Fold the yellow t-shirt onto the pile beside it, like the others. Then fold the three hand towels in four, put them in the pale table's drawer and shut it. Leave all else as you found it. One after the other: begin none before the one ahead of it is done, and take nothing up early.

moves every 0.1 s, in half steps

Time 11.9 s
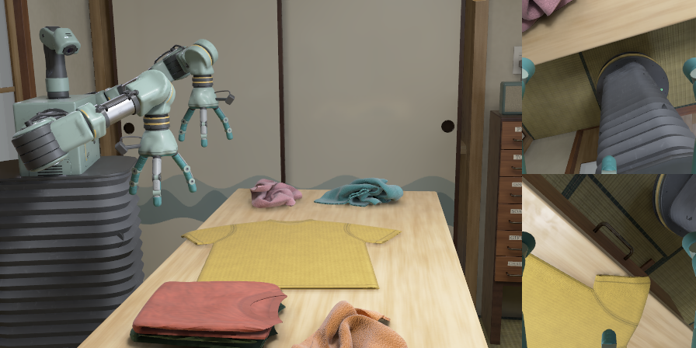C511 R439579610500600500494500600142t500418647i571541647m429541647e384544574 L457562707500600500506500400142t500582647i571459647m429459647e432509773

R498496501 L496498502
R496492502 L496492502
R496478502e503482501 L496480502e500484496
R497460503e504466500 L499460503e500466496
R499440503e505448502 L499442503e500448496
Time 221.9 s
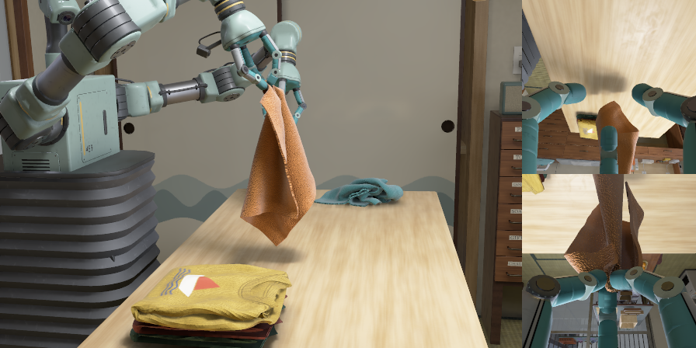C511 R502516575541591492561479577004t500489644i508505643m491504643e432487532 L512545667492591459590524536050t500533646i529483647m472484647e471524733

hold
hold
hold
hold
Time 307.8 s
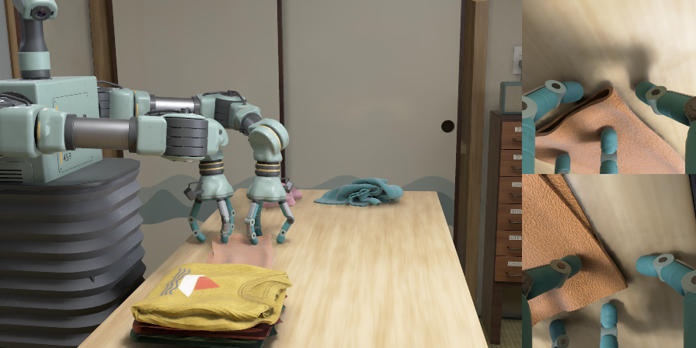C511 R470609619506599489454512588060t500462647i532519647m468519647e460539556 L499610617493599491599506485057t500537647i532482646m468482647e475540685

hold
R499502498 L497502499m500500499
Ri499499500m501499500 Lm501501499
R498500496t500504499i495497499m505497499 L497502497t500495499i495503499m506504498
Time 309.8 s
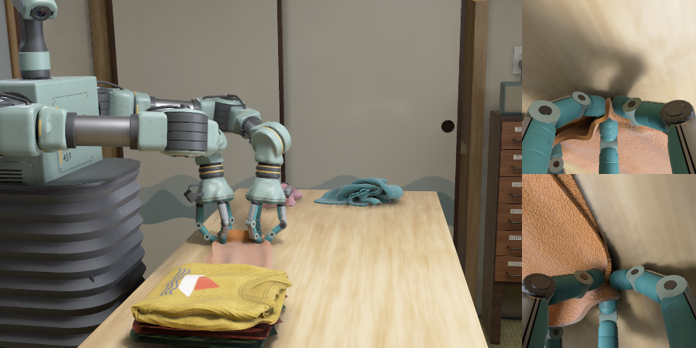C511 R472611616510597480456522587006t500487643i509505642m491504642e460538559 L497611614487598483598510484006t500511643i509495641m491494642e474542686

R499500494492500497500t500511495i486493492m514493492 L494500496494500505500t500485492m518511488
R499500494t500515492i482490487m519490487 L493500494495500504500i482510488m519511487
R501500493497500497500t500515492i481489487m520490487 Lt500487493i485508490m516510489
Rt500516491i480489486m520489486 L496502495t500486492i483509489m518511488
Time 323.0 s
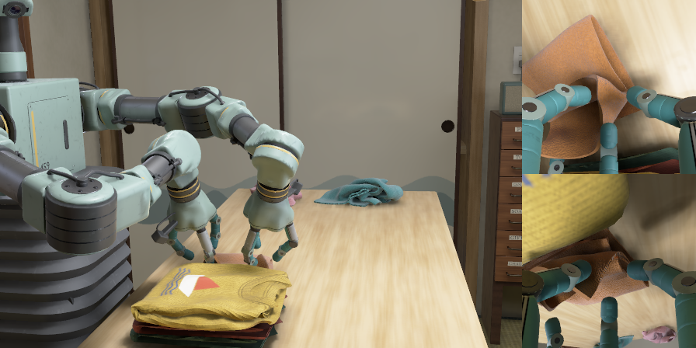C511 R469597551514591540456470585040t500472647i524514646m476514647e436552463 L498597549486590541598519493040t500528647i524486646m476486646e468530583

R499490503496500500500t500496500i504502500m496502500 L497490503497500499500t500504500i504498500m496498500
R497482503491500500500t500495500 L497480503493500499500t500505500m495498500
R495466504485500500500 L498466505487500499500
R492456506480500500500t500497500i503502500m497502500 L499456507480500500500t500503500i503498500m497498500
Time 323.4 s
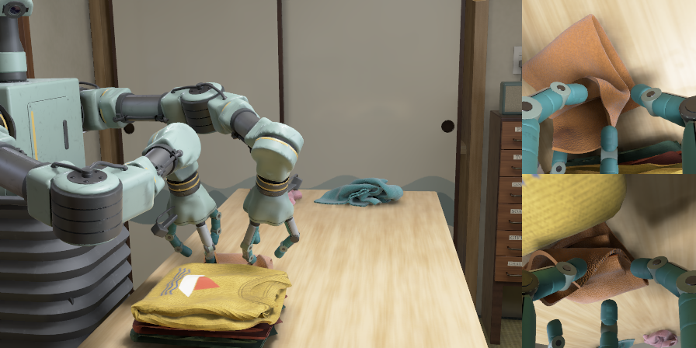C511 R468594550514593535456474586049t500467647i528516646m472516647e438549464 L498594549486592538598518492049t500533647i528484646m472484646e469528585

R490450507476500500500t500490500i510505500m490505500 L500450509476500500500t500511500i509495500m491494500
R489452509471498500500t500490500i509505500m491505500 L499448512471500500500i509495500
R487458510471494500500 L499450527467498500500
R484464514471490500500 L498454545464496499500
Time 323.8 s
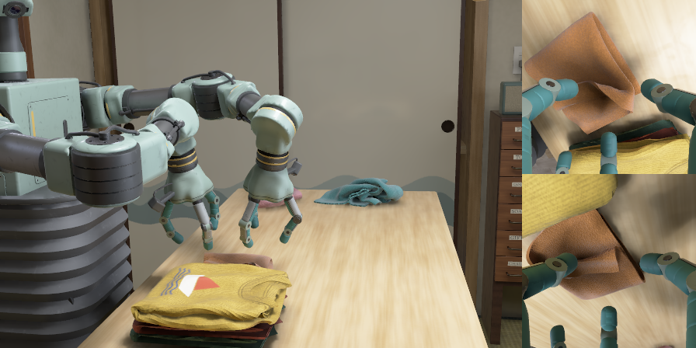C511 R467587551514597521455487588069t500457647i536521646m463521647e444538470 L498587551486597522598516490069t500543647i536479646m464479646e474523598

R483470516473488499500 L500458568463496497500
R482474519473488499500 L501462585463496497500
R483478521473488499500 L501468598465496496500
R483482521475490498500t500496500i504502500m496502500 L500476603466496498500t500504500i504498500m496498500
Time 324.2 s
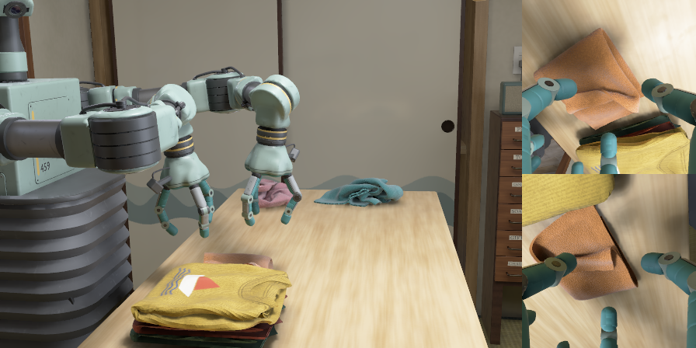C511 R464583554513599507449501586070t500457647i537521646m463521647e449528479 L499581564488599501599512489070t500543647i537479646m463478646e478523624

R484486518477490497500t500495500i505503500m495503500 L499484599469496499500t500505500i505497500m495498500
R485490516481492497500 L496490594475498498500
R489494514i502501500m498501500 L493494587i502499500m498499500e479528604
R491496513 L489500582e480518582
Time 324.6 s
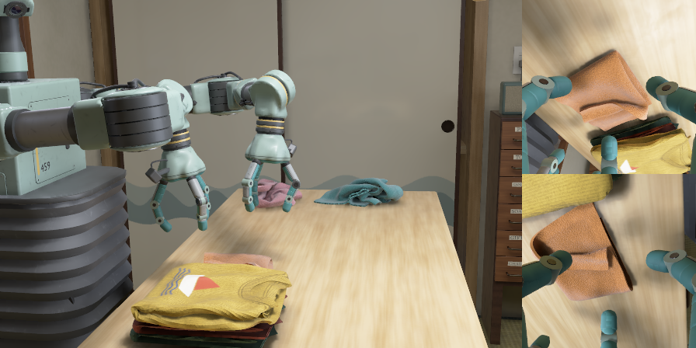C511 R462582556514599497445510583080t500452647i541524646m459524647e452522487 L499579579489599488599509489079t500548647i541476646m459476646e476527648

R492498510501498497500 L487502578
R492498510 L485504579502500499500
R493500510503500497500 L483506580
R493500510503500497500 L481506579504500498500
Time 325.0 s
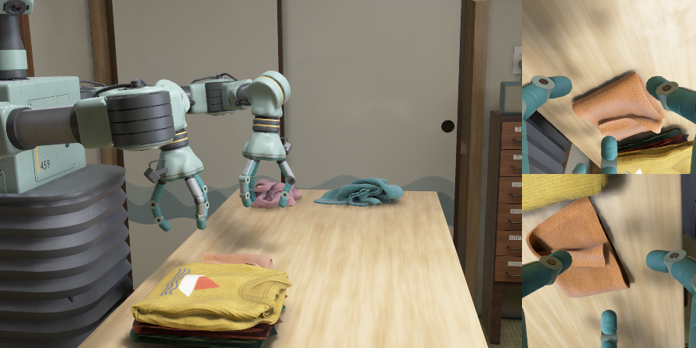C511 R462582558516599498445510583080t500452647i541524646m459524647e453522489 L497581592490599488599509489079t500548647i541476646m459476646e471528660

R493498510 L482506572
R493498508501500497500 L485504559
L487502545502500499500
R495496502 L491500533
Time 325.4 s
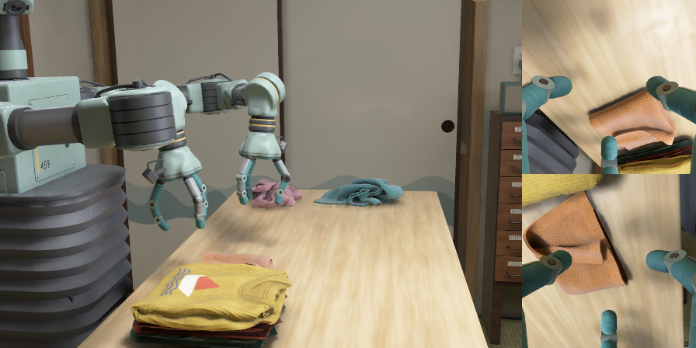C511 R461582560517599499445510583080t500452647i541524646m459524647e453522490 L495582603490599489599508489079t500548647i541476646m459476646e467528670

hold
R498496501
hold
hold
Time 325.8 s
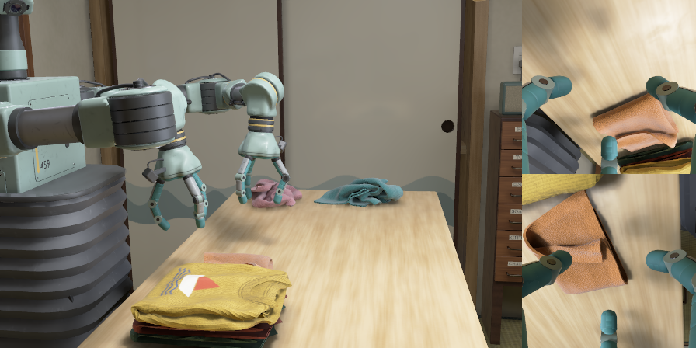C511 R461582560517599499445510583080t500452647i541524646m459524647e453522491 L495582604490599490599508489079t500548647i541476646m459476646e466528672

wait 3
R497498497
L498496496
R498498495 L499496494
hold
hold
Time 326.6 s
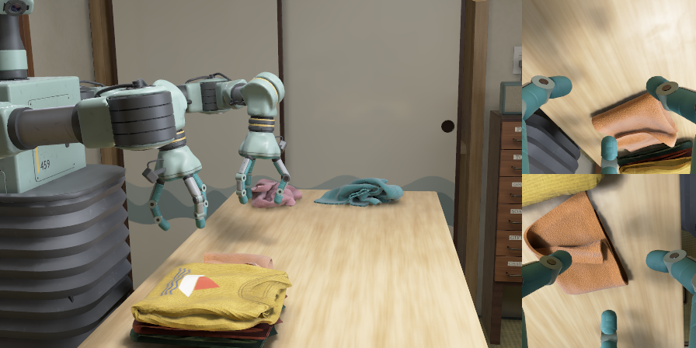C511 R461582560517599499445510583080t500452647i541524646m459524647e453522490 L495582604490599490599508489079t500548647i541476646m459476646e466528671

L497498497
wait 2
R502500499502504499500t500493500i506503500m494503500 L498496501
R506504499503508501500t500490500i509505500m491505500 L499496503
R515510500504514505500 L500496504
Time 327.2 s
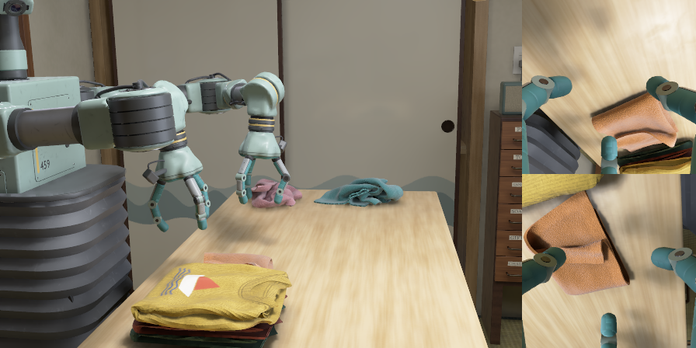C511 R462583560517599499447510585094t500445647i547527647m452527647e453523490 L495582604490599490599508489079t500548647i541476646m459476646e466528671

R522512499505520506500 L501496508
R530516499506526508500 L500496511
R535518500507530510500t500499500 L501494513
R538520501507532510500 L501494513
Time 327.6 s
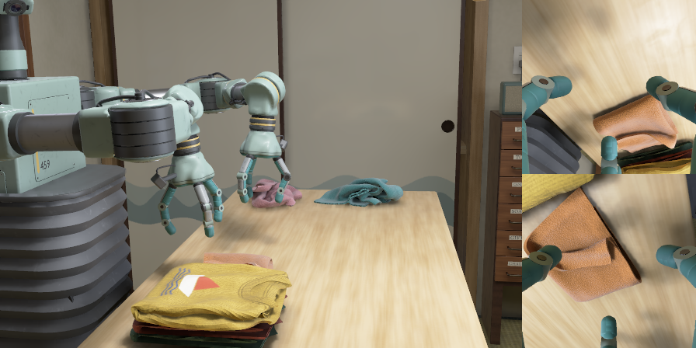C511 R467586560511599500460504592099t500442647i550529646m450529647e453526490 L496581606490599490599508489079t500548647i541476646m459476646e466528672

R538520501507532510500 L502494514
R538520501507532510500 L502496514
R535522500507534510500 L502496514
R532524499507534510500 L502496514
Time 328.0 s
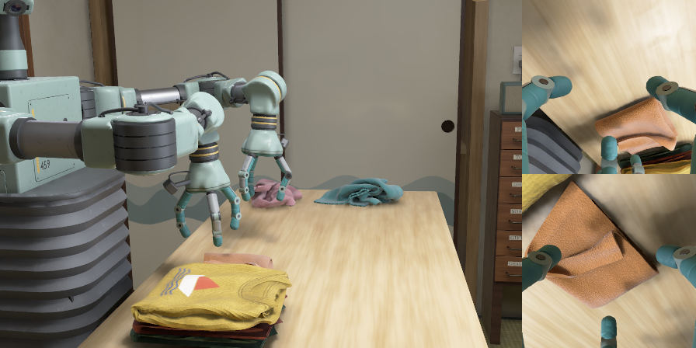C511 R473589560506600502475499597100t500442647i550529646m450529647e454532490 L496581608490599489599508489079t500548647i541476646m459476646e465527674

R528526498507532510500 L503494516
R526528499506528508500 L503494516
R522532499503524507500 L504492518
R517540499502520504500 L506492517
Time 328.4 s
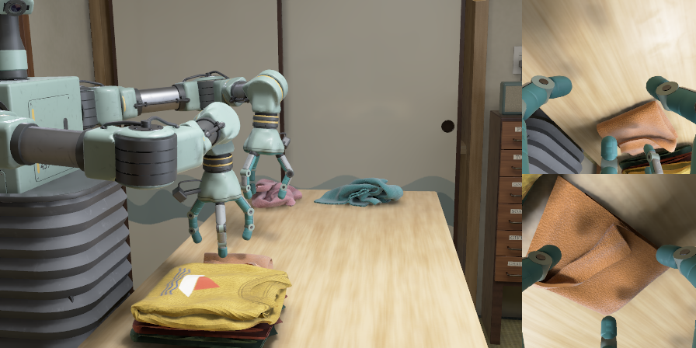C511 R478595560501600505494495600100t500442647i550529646m450529647e454537491 L498581611490599490599508489079t500548647i541476646m459476646e464527675

R513544499498516501500 L506492519
R510546498500512500500 L506492517
R508540499499510498500 L506492517
R505532498500508500500 L504492514
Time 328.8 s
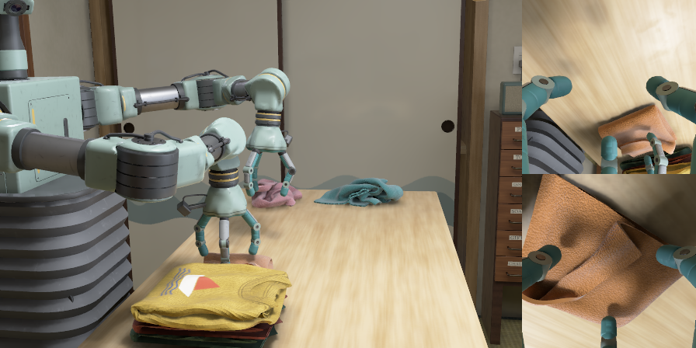C511 R480602560501600504502496600100t500442647i550529646m450529647e453542492 L499580615490599489599508489079t500548647i541476646m459476646e463526677

R504524498 L504494509
hold
L498496501
R497500499
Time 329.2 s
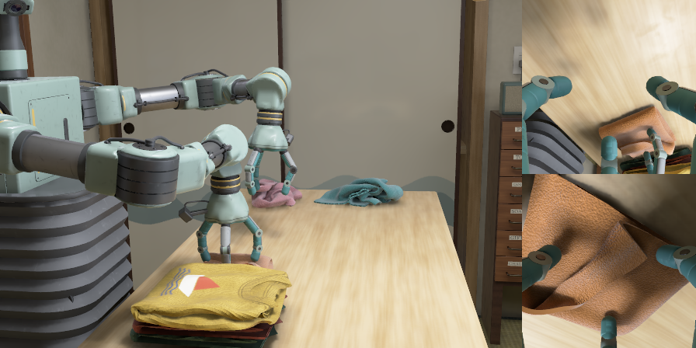C511 R481605560500600504503496600100t500442647i550529646m450529647e453544493 L500580616490599489599508489079t500548647i541476646m459476646e462526677

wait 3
R497498499
R497502499
R497508499
R497510499
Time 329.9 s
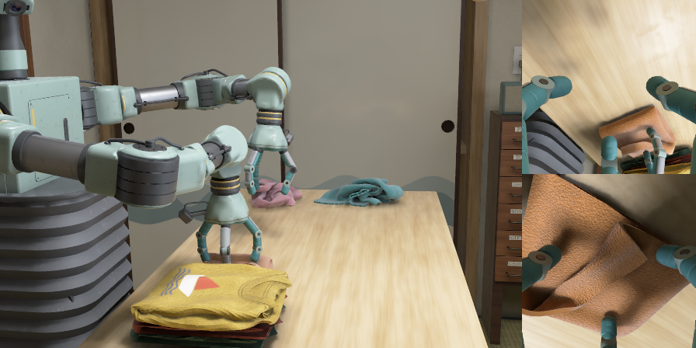C511 R480606560500600504503496600100t500442647i550529646m450529647e453545493 L499579616490599490599508489079t500548647i541476646m459476646e462526678

hold
R497502499
R497500499
R497500499
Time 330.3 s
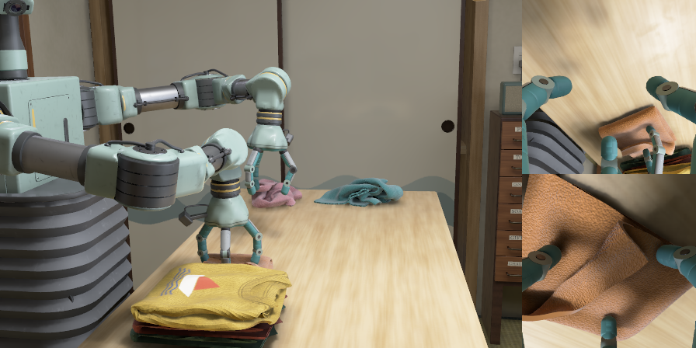C511 R480607560501600504503496600100t500442647i550529646m450529647e453546493 L499579616490599490599508489079t500548647i541476646m459476646e462526677

hold
R497500499
R498500501
R497500503
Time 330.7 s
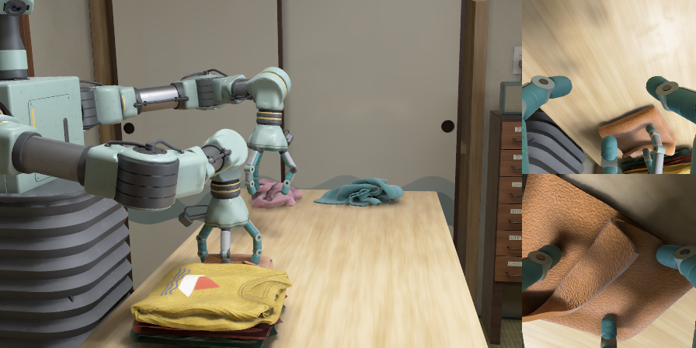C511 R481607560501600504503496600100t500442647i550529646m450529647e453546493 L499579616490599490599508489079t500548647i541476646m459476646e462526677

R499500507
R498498510m500501500
R499498512
R498498510
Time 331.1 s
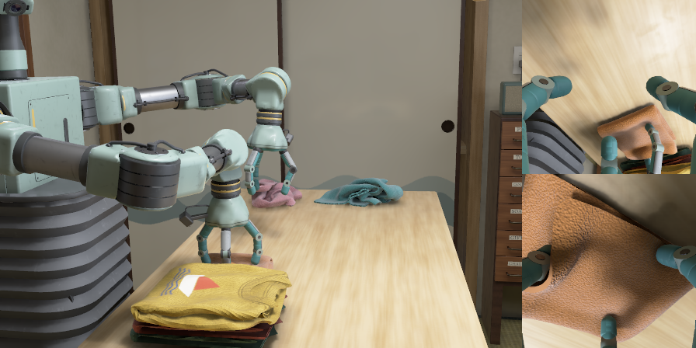C511 R481607562500600504503496600100t500442647i550529646m450529647e453546494 L499579616490599490599508489079t500548647i541476646m459476646e462526677

R498498510i500501500
R498498510
R498498510
R498498510
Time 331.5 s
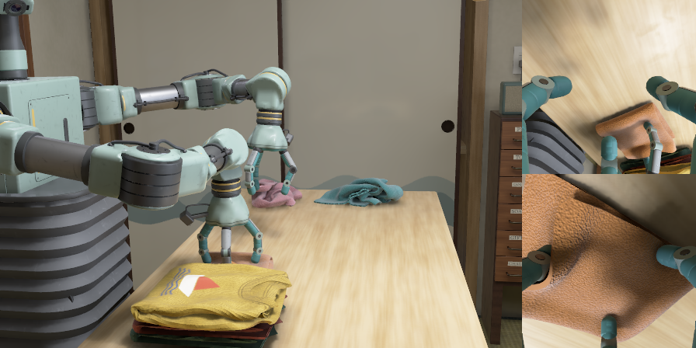C511 R481607563501600504503496600100t500442647i550529646m450529647e454546496 L499579616490599490599508489079t500548647i541476646m459476646e462526677

R498498510
R498498510
R499498507t500501500
Rm499501500
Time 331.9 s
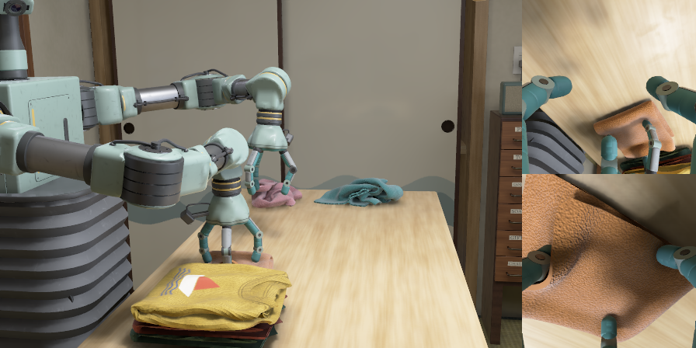C511 R481607565500600504503496600100t500442647i550529646m450529647e454546498 L499579616490599490599508489079t500548647i541476646m459476646e462526677

R498498501
hold
Ri501501501
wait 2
R497494499
R497490497
R498482495i500499499
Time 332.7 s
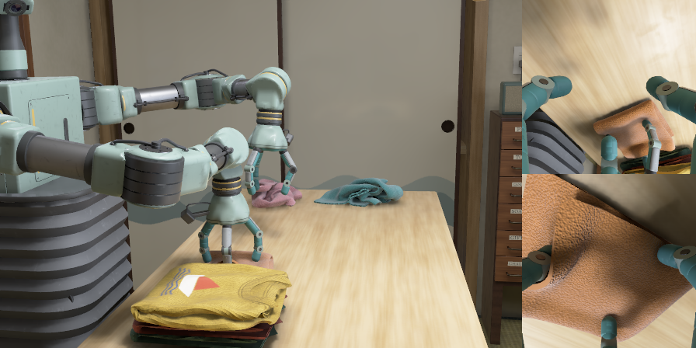C511 R481607566501600504503496600101t500442647i551530647m450529647e454546498 L499579616490599490599508489079t500548647i541476646m459476646e462526677

R497478493
R495472485
R493470479t500499500
R492468473m500499500
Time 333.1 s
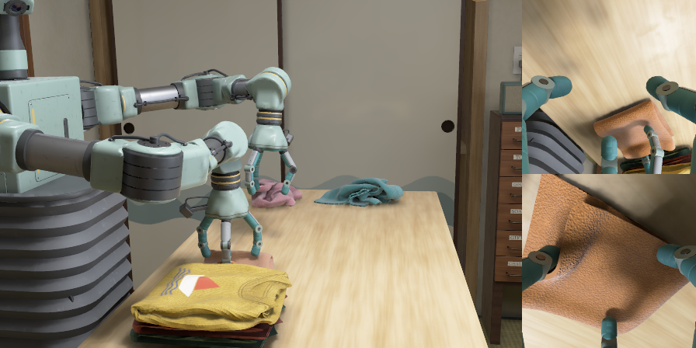C511 R480603564501600504503496600101t500442647i551529646m449530647e454544496 L500579616490599490599508489079t500548647i541476646m459476646e462526677

R492468473i499500500
R490468474498494496500
R488468479498490495500m501500500
R482468484497484493500
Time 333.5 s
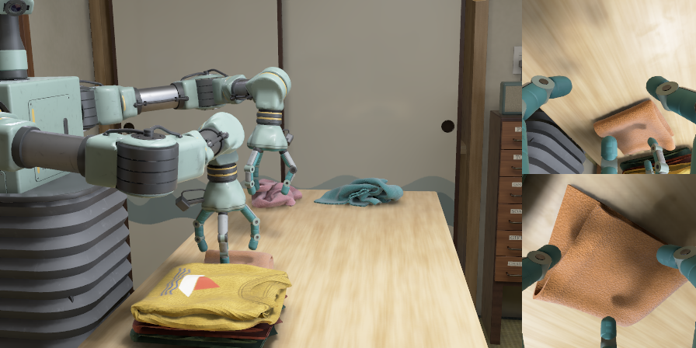C511 R480599560501600504501496600101t500442647i550529646m449529647e454540492 L499579615490599490599508489079t500548647i541476646m459476646e462526677

R479468488496484491500
R474470490498482490500
R470470492498482490500
R466470493499482492500
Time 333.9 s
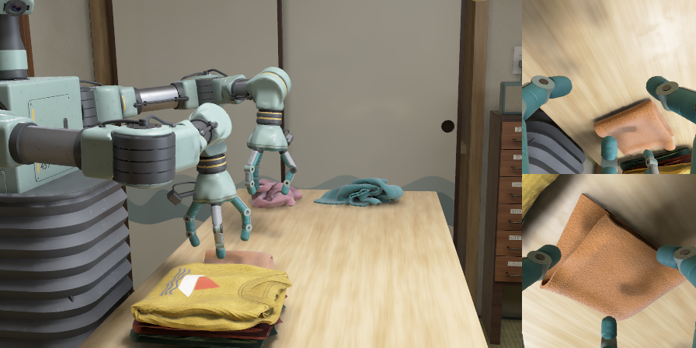C511 R476594558507600503490498600100t500442647i550529646m450529647e453536489 L499579616490599490599508489079t500548647i541476646m459476646e462526678

R462470493499482492500
R460470494499482492500
R460470494499482492500
R461470496497482493500
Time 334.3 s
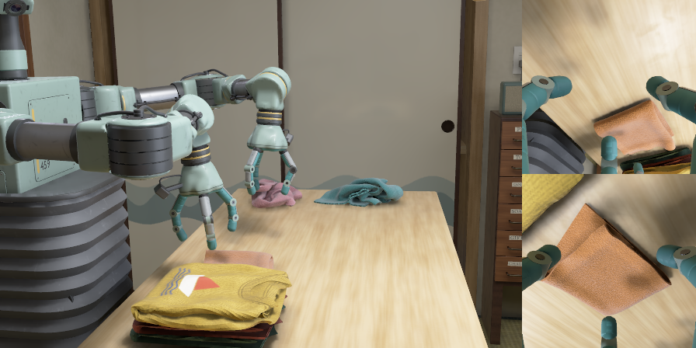C511 R470589558512599502480500598100t500442647i550529646m450529647e452532487 L499579616490599490599508489079t500548647i541476646m459476646e462526678

R461472496497484493500
R465474496497484493500
R470478496499486492500
R478482495
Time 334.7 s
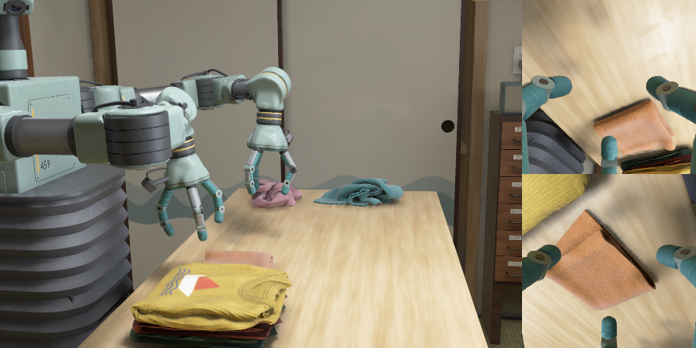C511 R465585557516599502471503596100t500442647i550529646m450529647e452528486 L499579616490599490599508489079t500548647i541476646m459476646e462526677

R483486497500492496500
R490490498499496498500
R493494499
hold
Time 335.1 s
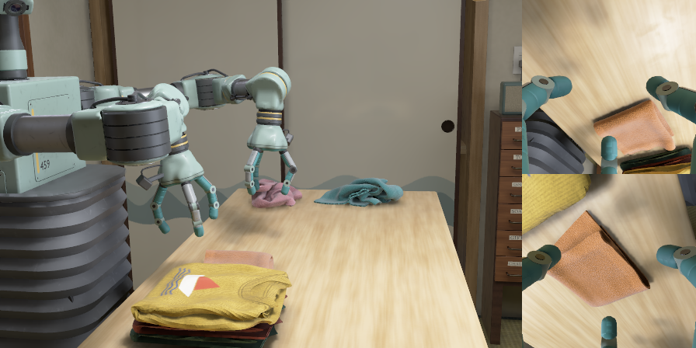C511 R463583557518598502468504595100t500442647i550529646m450529647e452527486 L499579616490599490599508489079t500548647i541476646m459476646e462526677

hold
hold
B500501500
B500506500
B500512500
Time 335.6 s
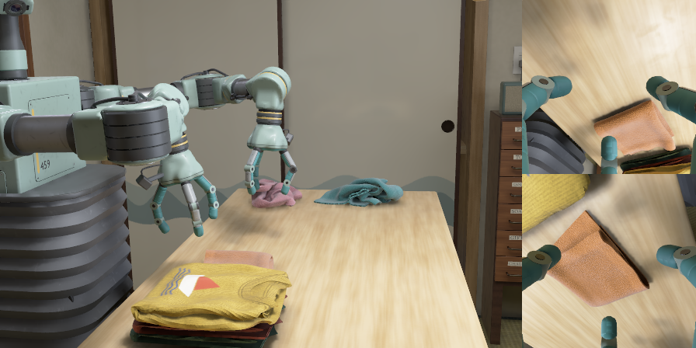C511 R463583557517598502468503595100t500442647i550529646m450529647e452527486 L500579616490599490599508489079t500548647i541476646m459476646e462526678

B500520500
B500526500
B500533500
B500539500
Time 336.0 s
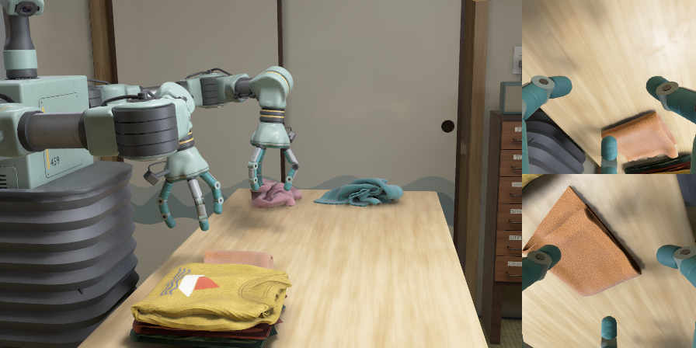C511 R465583568517598502468504595100t500442647i550529646m450529647e454527496 L502579627490599490599508489079t500548647i541476646m459476646e464526688

B500545500
B500550499
B500555499
B500559499
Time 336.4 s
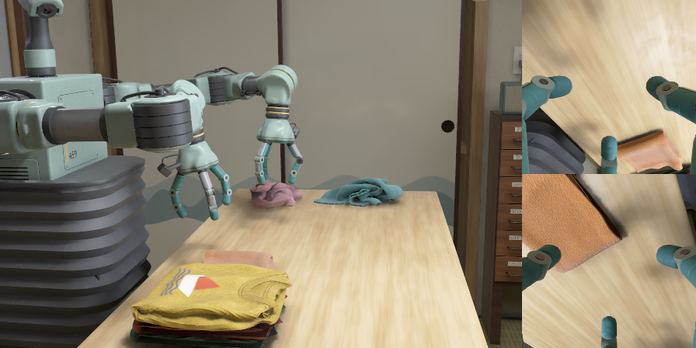C511 R469583588517598502468504595100t500442647i550529646m450529647e457527515 L506579647490599490599508489079t500548647i541476646m459476646e468526706

B500563500
B500566500
B500569500
B500571500
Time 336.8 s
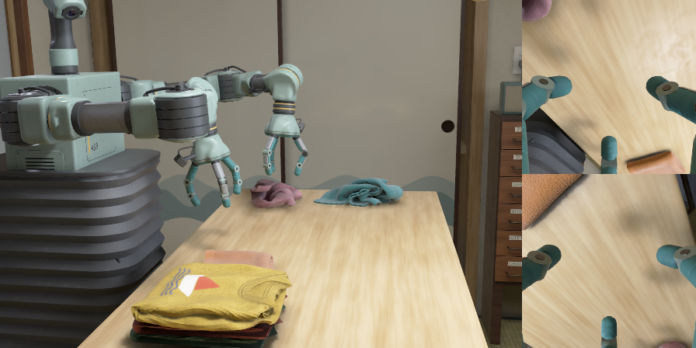C511 R474583615517598502468504595100t500442647i550529646m450529647e462527540 L511579673490599490599508489079t500548647i541476646m459476646e473526732

B500573500
B499574500
B499573499
B500572499
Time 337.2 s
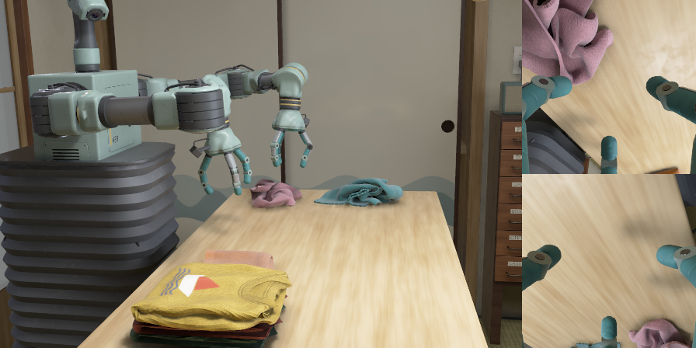C511 R479583644517598502468504595100t500442647i550529646m450529647e467527569 L516580702490599489599508489079t500548647i541476646m459476646e478526761

B500571499
B500570500
B500567500
B500564500
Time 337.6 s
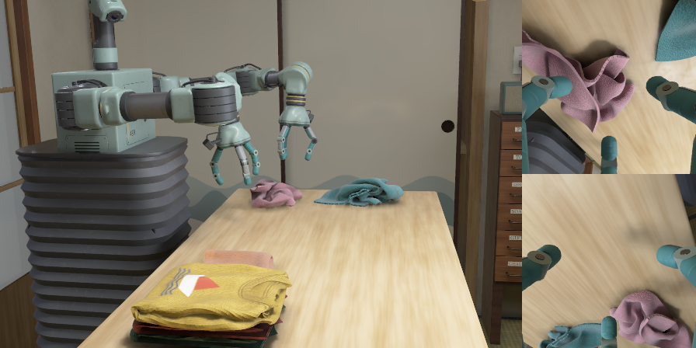C511 R484583671517598502468504595100t500442647i550529646m450529647e472527596 L521580729490599489599508489079t500548647i541476646m459476646e484526788

B500560500
B500555499
B500550500
B500545500
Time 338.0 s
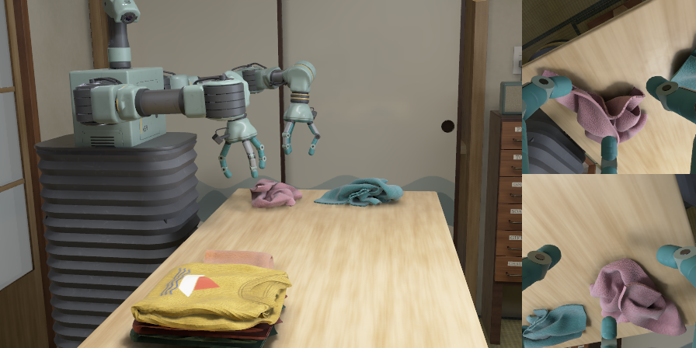C511 R488583692517598502468504595100t500442647i550529646m450529647e476527618 L525580750490599490599508488079t500548647i541476646m459476646e488526810

B500539500
B500533499
B500527500
B500520500
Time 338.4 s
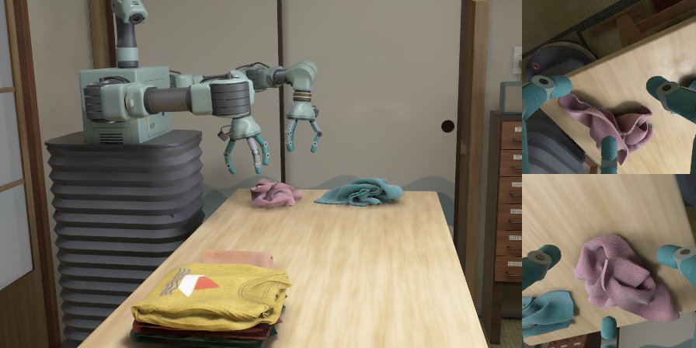C511 R491583704517598502468504595100t500442647i550529646m450529647e479527632 L528579763490599489599508488079t500548647i541476646m459476646e491526823

B500513500
B500506500
hold
hold
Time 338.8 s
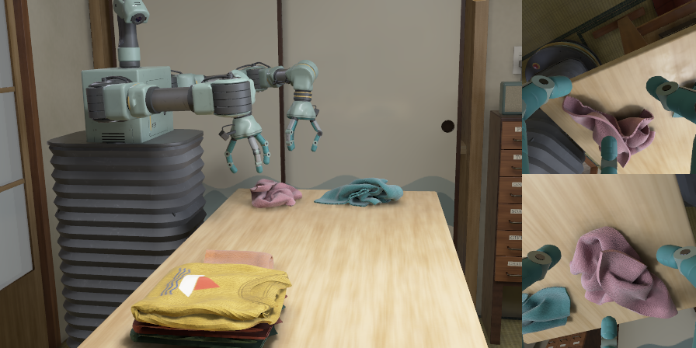C511 R491583706517598502468504595100t500442647i550529646m450529647e480527635 L528579765490599490599508488079t500548647i541476646m459476646e492526827

R497498499500502500500t500507500i494497500m506497500 L493498499t500493500i494503500m506503500
R498498501500504500500t500512500i489494500m510494500 L490500502498498501500t500488500i490506500m510506500
R501500502501506502500i489494500m510494500 L483504506496496500500t500488500i490506500m510506500
R502500499501508502500t500507500i489494500m510494500 L477504504496496500500t500497500i497502500m503502500
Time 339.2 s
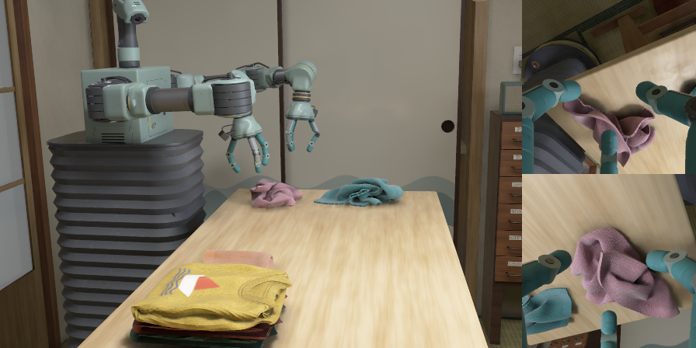C511 R491584706517599502471503595078t500453647i540523646m459524647e480527636 L527580765490599488599508490058t500536647i533481647m468481646e491526828

R501502497502512504500t500507500i490494500m510494500 L470504502496494500500t500490497i487507496m513507496
R502502495500514504500t500511500i490494500m510494500 L465504500494494501500t500497500i498501500m502501500
R503504497501516506500t500512500i490494500m511494500 L461508502494492501500t500490498i489506497m511506497
R504504498501516506500t500511500i496497500m505497500 L460510503492492501500t500502501i502499502m498499502
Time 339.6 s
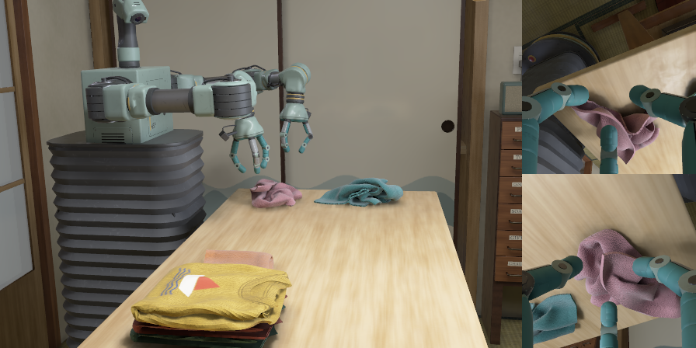C511 R492584706514599501478502598052t500465647i528516647m471517647e480528636 L522581766491598485599508493041t500529645i525486645m476486645e488529832

R504504498502518505500t500506500i496498500m504497500 L460510505492492501500t500502501
R503504497502518504500t500502499i497498499m504498499 L460510505491492500500
R505504496502518504500t500506498i491495497m510495497 L460510503491492500500
R503504497500518504500t500503499i498499499m502499499 L460510503491492500500i499500500m501500500
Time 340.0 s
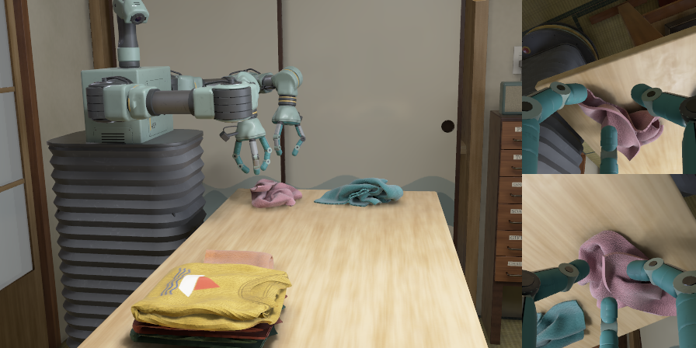C511 R493585706512599500487501599041t500470646i524514645m476514646e480530636 L516583766491598480600508497049t500533647i528484647m472484647e484532837

R504504498501516506500t500505499i496498499m504497499 L461512502492492501500t500496499i494503499m505503499
R504506498501516506500t500498501i503502502m497502502 L463514501492492501500t500497500i498501500m502501500
R504506498502516505500 L464516499490490502500t500495498i495503498m505503498
R503506497502516504500 L464516499488490503500t500500501i501500500m499500500
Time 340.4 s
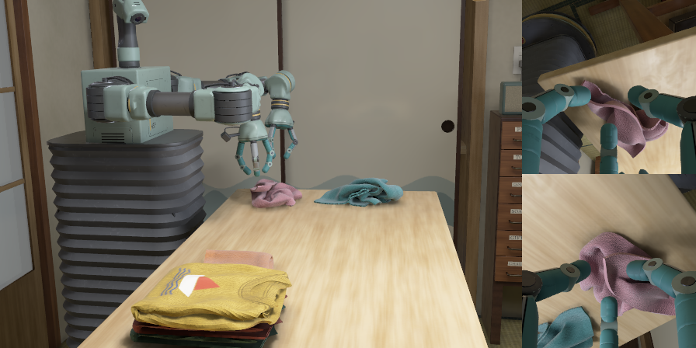C511 R494587706508600500498500600041t500471646i524514646m476514647e480531636 L510586767492596474600509502039t500528646i524486646m476486646e479535842

R503506497500516504500 L466518498486490504500t500501501
R504508498501516506500m499500500 L465520496485490505500i502499501
R502508499501516506500 L466522493484490503500
R504508500501516506500 L466524493484490503500
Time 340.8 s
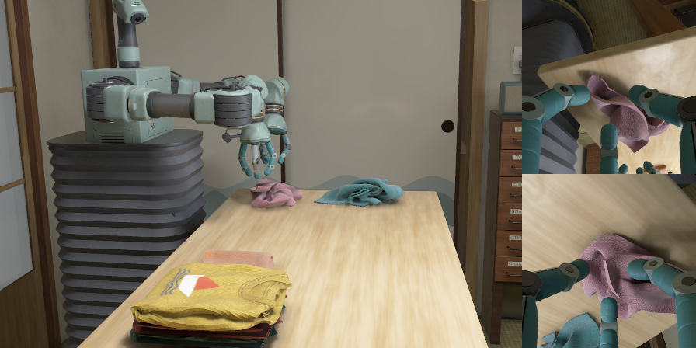C511 R495588706504600500507500600042t500471646i525514647m475514647e480533637 L504590766491593465599512507043t500530647i526485646m474486646e474538846

R502508499500516504500 L467522491484492503500
R504508500500514504500 L470522492486492504500
R502506499502514504500 L473518493486492504500
R502504499502510504500 L477516493488492503500
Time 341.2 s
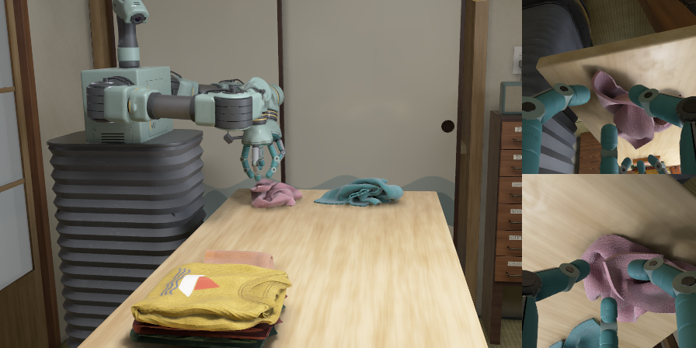C511 R496590706502600500515500599042t500471646i525514647m475514647e481535637 L500594765491590457598515510043t500530647i526485647m474486646e469541849

R499504498502510504500 L480512496
R499502498 L485508496494496501500
R499500498501504502500
hold
